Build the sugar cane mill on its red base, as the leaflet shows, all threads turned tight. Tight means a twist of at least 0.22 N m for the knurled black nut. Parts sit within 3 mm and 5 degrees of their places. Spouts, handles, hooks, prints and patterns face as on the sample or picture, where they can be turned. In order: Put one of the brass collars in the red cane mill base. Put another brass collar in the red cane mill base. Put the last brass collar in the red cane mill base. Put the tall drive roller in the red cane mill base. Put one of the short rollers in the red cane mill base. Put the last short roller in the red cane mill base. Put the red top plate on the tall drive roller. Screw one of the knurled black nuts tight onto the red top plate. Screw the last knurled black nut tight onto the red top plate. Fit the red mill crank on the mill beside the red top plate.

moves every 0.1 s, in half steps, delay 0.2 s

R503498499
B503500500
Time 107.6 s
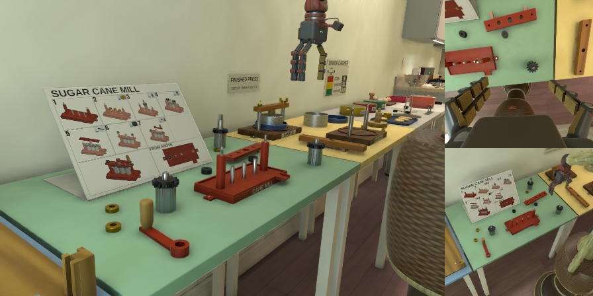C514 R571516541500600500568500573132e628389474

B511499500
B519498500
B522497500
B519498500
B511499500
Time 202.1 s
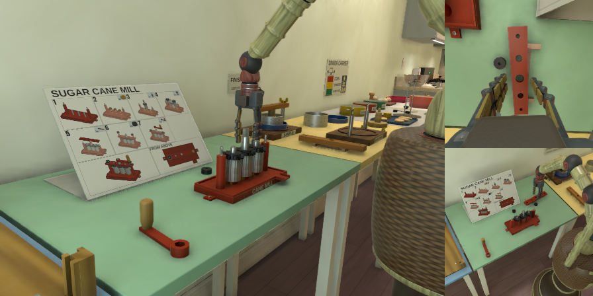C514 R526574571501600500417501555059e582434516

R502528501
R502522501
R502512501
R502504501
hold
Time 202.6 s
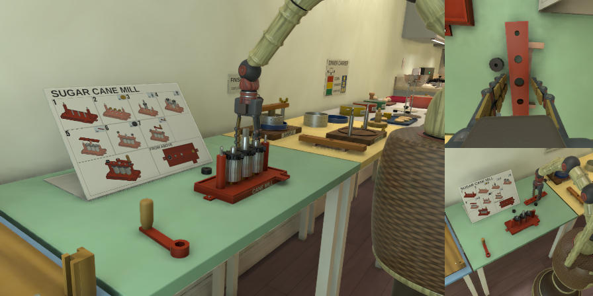C514 R526581572501600499417501555059e580438518

R503498499
hold
hold
R503496499500500500475
hold
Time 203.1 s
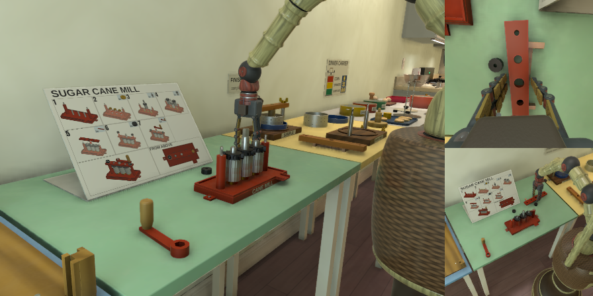C514 R526581572501600500417501555059e580438518

hold
hold
hold
hold
hold
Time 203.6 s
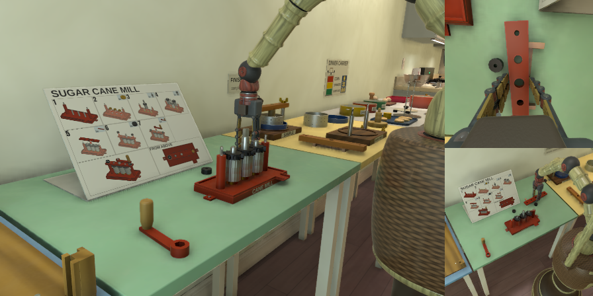C514 R525581572501600500417501555045e580438518

hold
hold
hold
R502492501
R502482501
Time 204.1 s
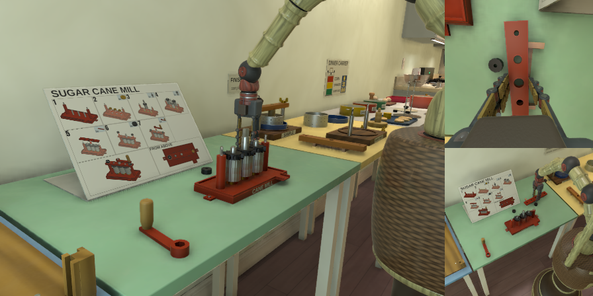C514 R526581572501600500417501555045e580438518

R500458494
R497428484
R494410468501502503500
R490402448
R483406431500502500500
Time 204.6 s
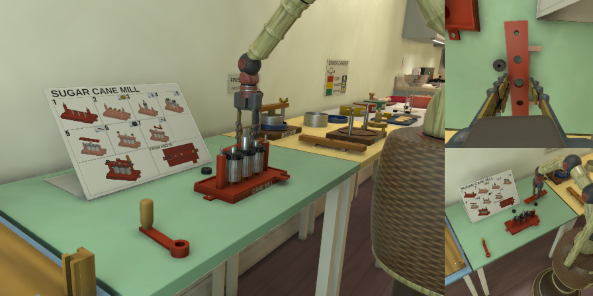C514 R524567567500600500417500556045e582430513

R478416421
R480428413498502499500
R483434410498504499500
R487438405
R490442402498502499500
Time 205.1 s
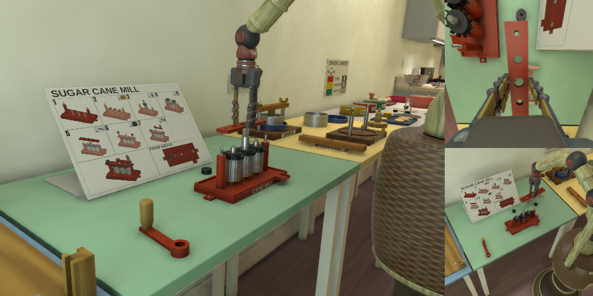C514 R519550548500600500418500558045e587415497

R493446399498502499500
R496450398498504499500
R499456394
R503462394500504500500
R508472393
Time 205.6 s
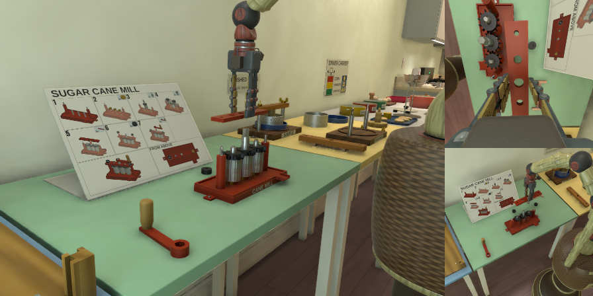C514 R517538521500600500420500560045e592405481

R512482392497504501500
R512500407
R510520432498502499500
R507530460498502499500
R505520485
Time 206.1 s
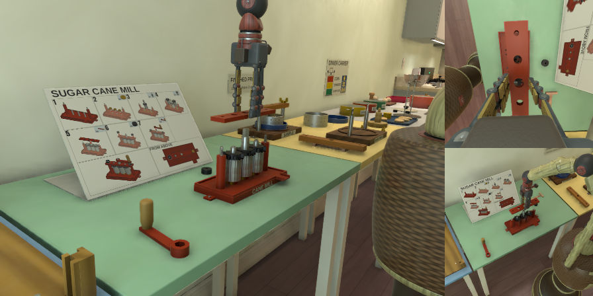C514 R519537496500600501422500562045e596401470

R503506499
hold
hold
hold
hold
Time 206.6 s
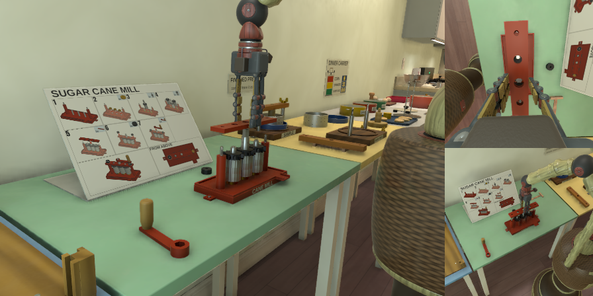C514 R519541494500600500422500563045e595402470

hold
hold
hold
hold
hold
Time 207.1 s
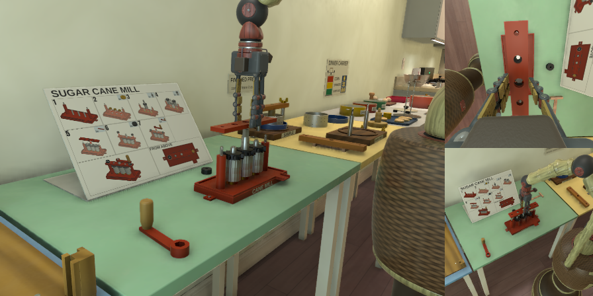C514 R519541494500600500422500563045e595402470

hold
R503494499
R503496499
R503500499
R504502501
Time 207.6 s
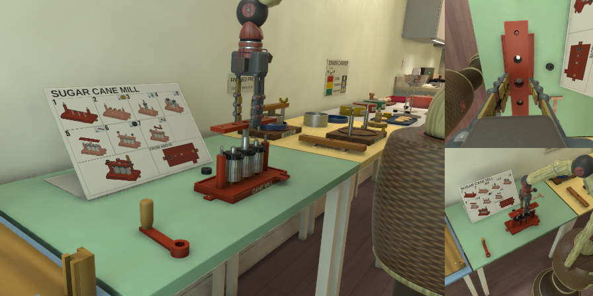C514 R519541494500600500422500563045e595402470

R504504501
R504504501
R503504499
R503504499
R503504499
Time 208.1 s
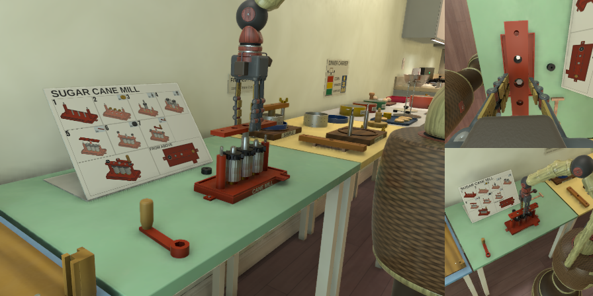C514 R519544494500600500422500563045e593403470

R504504501
R504502501
R504502501
R503504499
R503504499
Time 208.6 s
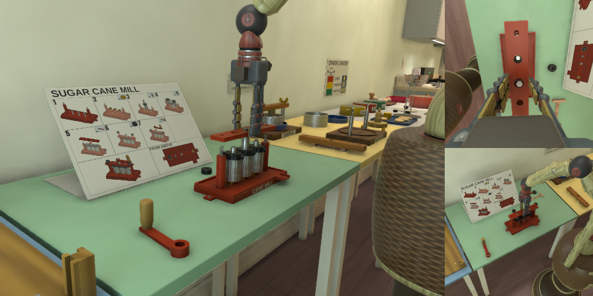C514 R519547494500600500422500563045e592404471

R503504499
R504504501
R504504499
R504504499
R504504499
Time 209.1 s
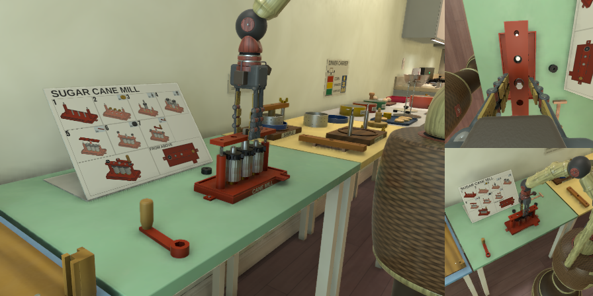C514 R519550494500600500422500563045e590406471

R504504499
R504504501
R502504501
R503504499
R503504499
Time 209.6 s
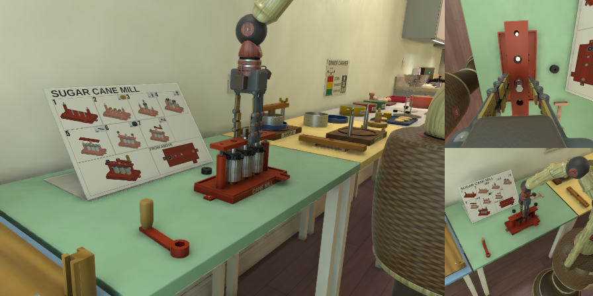C514 R519553494500600500422500563045e589407472

R504504499
R504504501
R504504501
R503504499
R503502499
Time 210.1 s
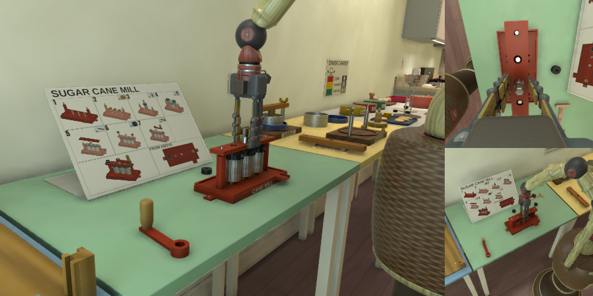C514 R519556494500600500422500563045e587409472

hold
R504496501
hold
hold
R503500499500500500511
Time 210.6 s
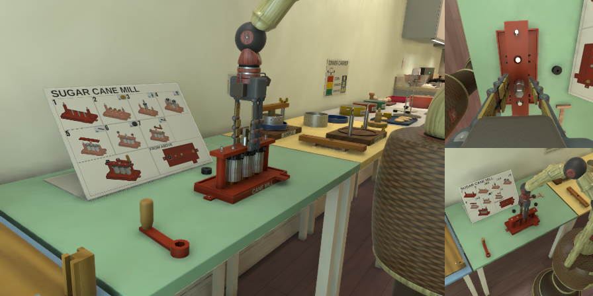C514 R519557494500600500422500563045e586409473

hold
hold
hold
hold
hold
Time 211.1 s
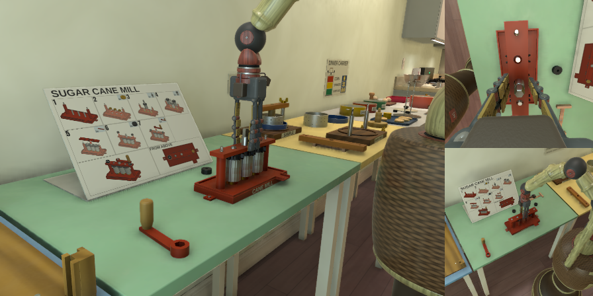C514 R519557494501600500422501563049e586409473

hold
hold
R504494501
R504486501
R504474501
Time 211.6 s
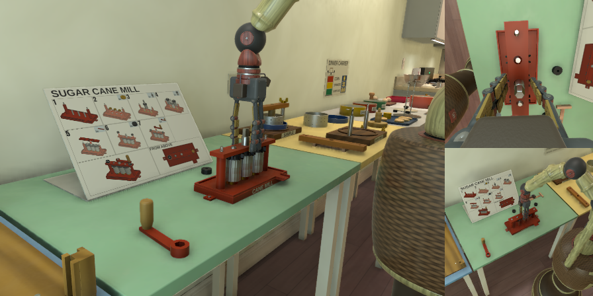C514 R519557494500600500422500563056e586409473

R504448499
R504426501
R506410515500494500500
R511414531500484500500
R513442561500474500500
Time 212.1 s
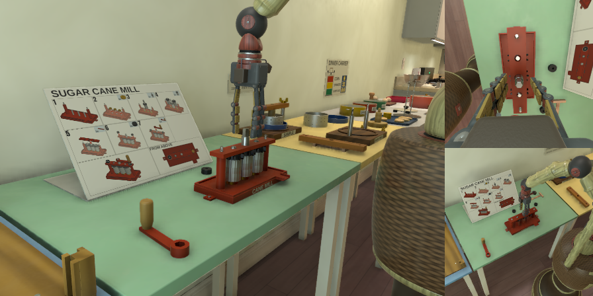C514 R519541496500600500420500560056e594403471

R519478588501468498500
R521508602499464497500
R521522604500464500500
R524534600502466501500
R525540597502468501500
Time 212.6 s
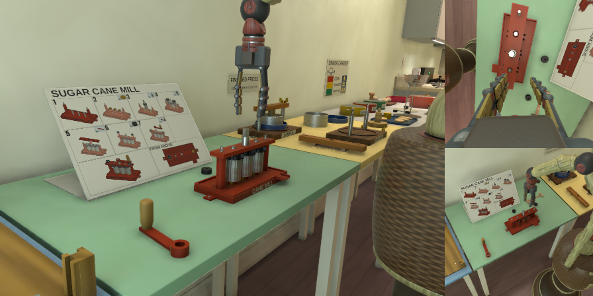C514 R523538517500600499407501537056e596403479

R524548594502468501500
R522554592502468501500
R519562588502468501500
R517568583502470501500
R516576573502470501500
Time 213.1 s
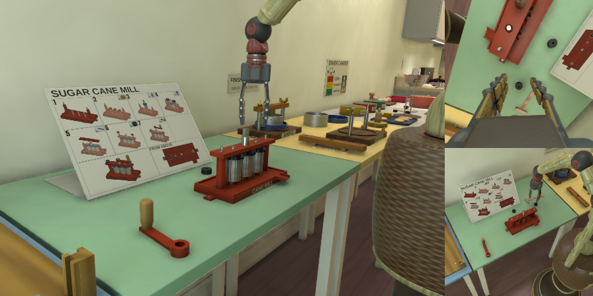C514 R528552541500600499400500508056e591412494

R516580560502472501500
R514574540502478501500
R509562524504484501500
R505540510504490501500
R504518501
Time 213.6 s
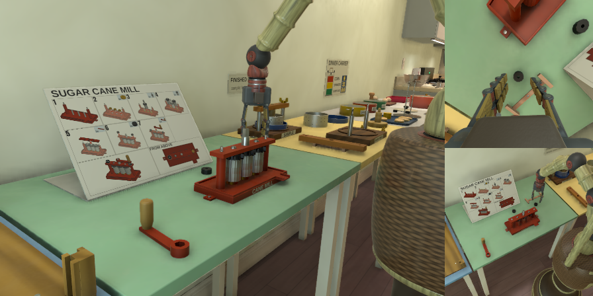C514 R531572555500600499401500485056e585425507

R502504501
R503500499500500500500
hold
hold
hold
